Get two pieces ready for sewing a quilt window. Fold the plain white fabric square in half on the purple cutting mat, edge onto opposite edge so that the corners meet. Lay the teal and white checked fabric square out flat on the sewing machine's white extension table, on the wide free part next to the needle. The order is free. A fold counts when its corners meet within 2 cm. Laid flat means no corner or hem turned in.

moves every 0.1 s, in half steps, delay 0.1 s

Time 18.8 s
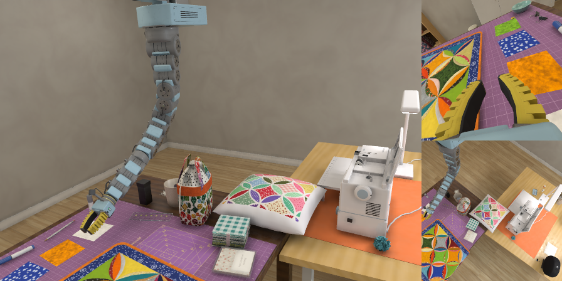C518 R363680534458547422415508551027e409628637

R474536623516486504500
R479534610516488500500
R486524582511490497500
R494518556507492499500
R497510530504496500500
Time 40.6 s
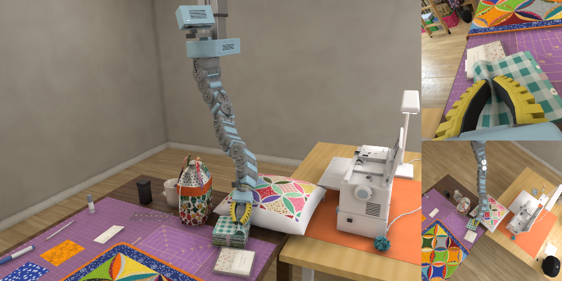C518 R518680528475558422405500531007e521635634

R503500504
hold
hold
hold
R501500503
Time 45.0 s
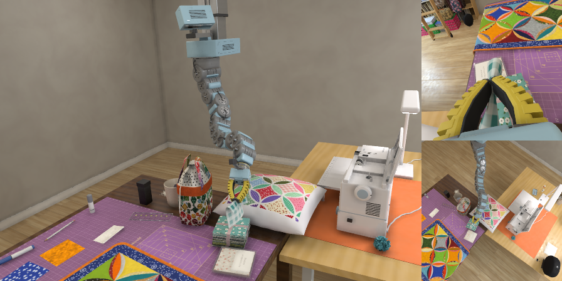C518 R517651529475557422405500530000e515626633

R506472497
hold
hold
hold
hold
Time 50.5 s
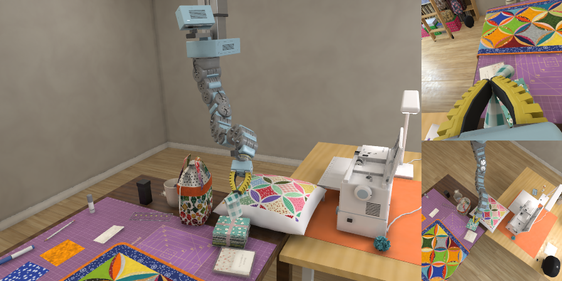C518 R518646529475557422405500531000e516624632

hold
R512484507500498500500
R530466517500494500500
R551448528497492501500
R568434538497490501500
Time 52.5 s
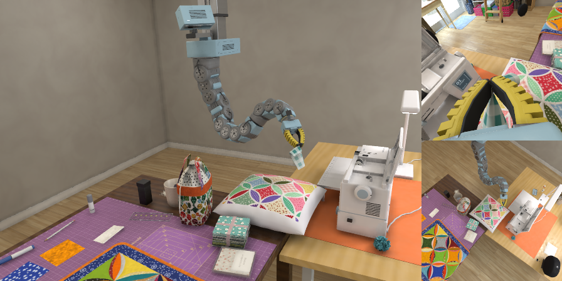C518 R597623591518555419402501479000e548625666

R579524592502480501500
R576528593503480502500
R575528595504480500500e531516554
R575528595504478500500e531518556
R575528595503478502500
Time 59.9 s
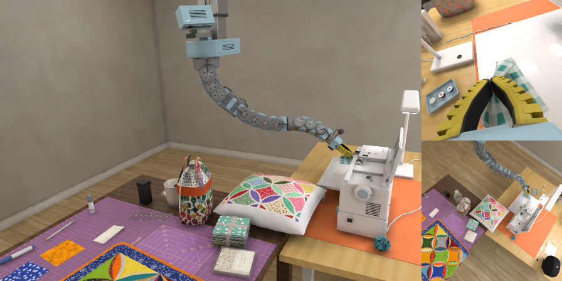C518 R693674677569557456447499415000e591632714

hold
hold
hold
hold
hold
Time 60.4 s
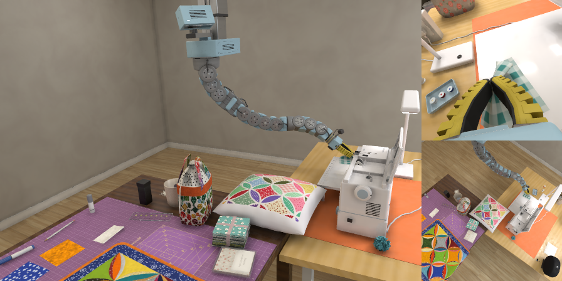C518 R693674677569557456447499415000e591632714

hold
hold
hold
hold
hold
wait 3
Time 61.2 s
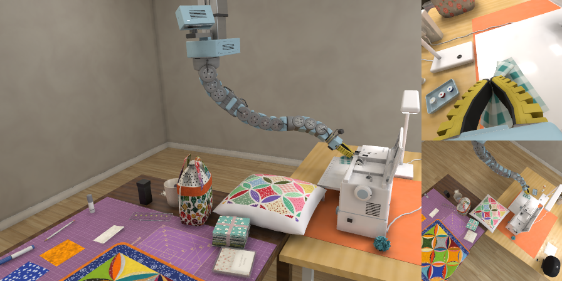C518 R693674677569557456447499415000e591632714

hold
hold
hold
hold
hold
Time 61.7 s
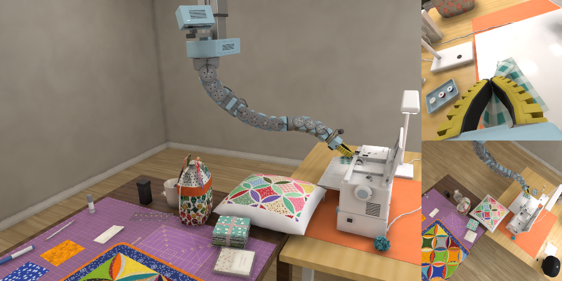C518 R693674677569557456447499415000e591632714

hold
R500502500
R497504496502500501500
R497506494
R495508493
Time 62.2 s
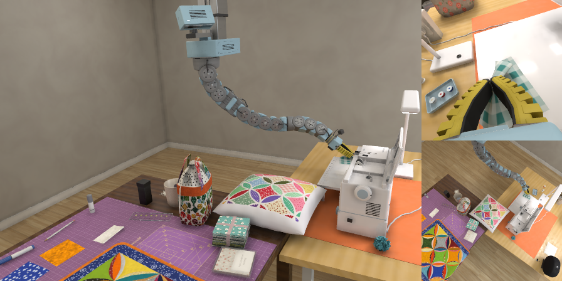C518 R692675676569558456447500415000e591632714

R496508495
R495508493
R495508493
R497508494
R497508496
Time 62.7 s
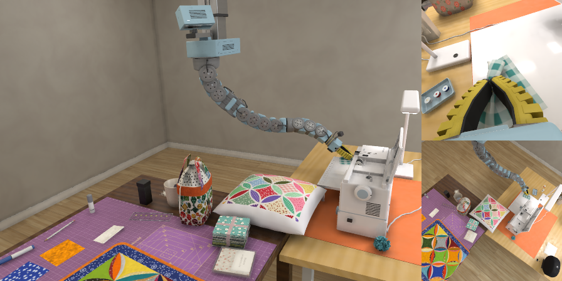C518 R691677675569558457447500415000e590633713

R499508497
R498510499
R500508500
R500508500501500498500
R500508500
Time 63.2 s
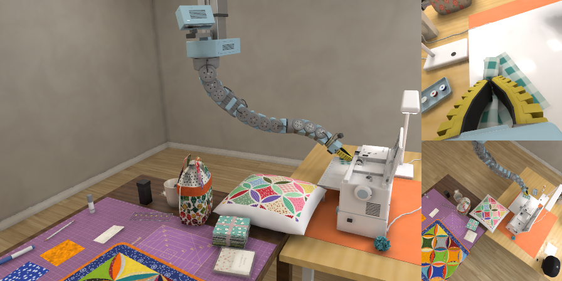C518 R691679674569558456447500415000e590634712

R500500500500500500500
hold
hold
hold
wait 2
R498502499500500500511
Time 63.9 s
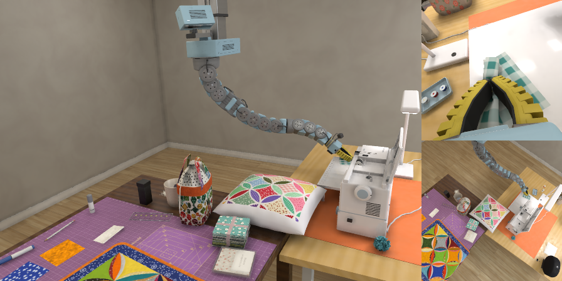C518 R691679674569558456447500415000e590634712

R498504499500500500526
R496504495
R496504491500500500526
R494506485
R495506481500500500506
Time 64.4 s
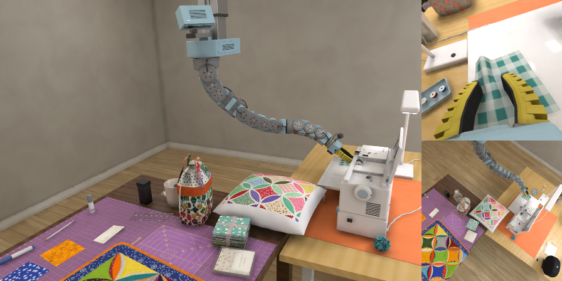C518 R690679673569557456447500415038e590634711

R492506477
R493506476
R494506478
R494504478502500501503
R492496482
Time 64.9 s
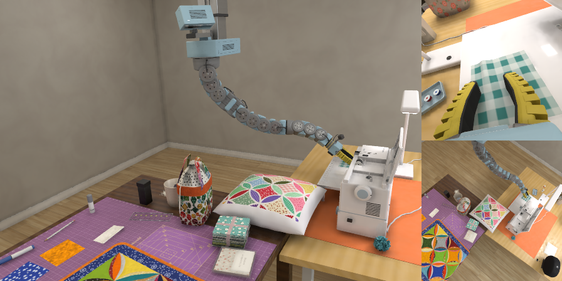C518 R689679667569557457447501415048e589635707

R491482488500500500525
R487452499500500500500
R480426507500500500531
R471412511
R463408516
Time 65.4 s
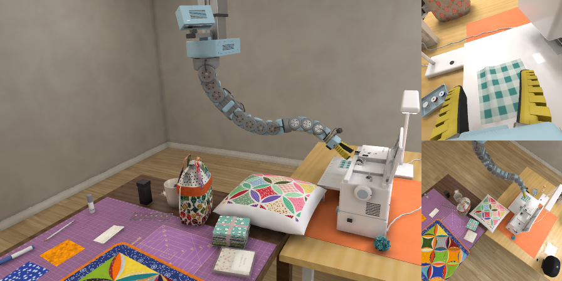C518 R684664667569558457447501415092e583635706

R472424514
R487464507
hold
hold
hold
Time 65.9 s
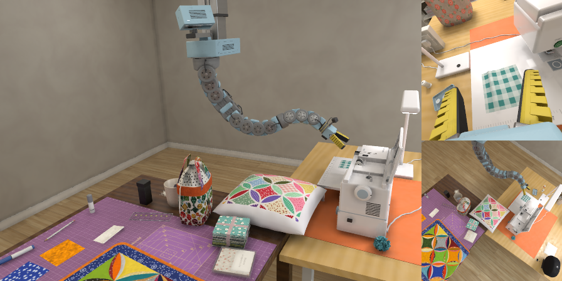C518 R680654669569558457447501415092e581633706

hold
hold
hold
hold
hold
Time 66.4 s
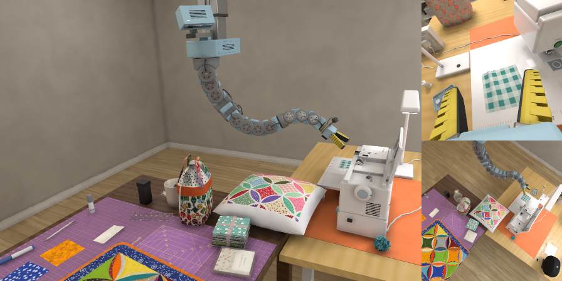C518 R680654669569558457447501415092e581633706

hold
hold
hold
hold
hold
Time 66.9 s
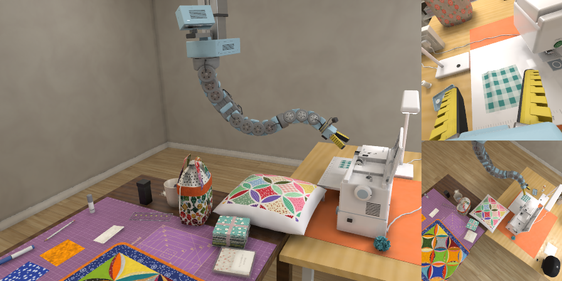C518 R680654669569558457447501415092e581633706

done
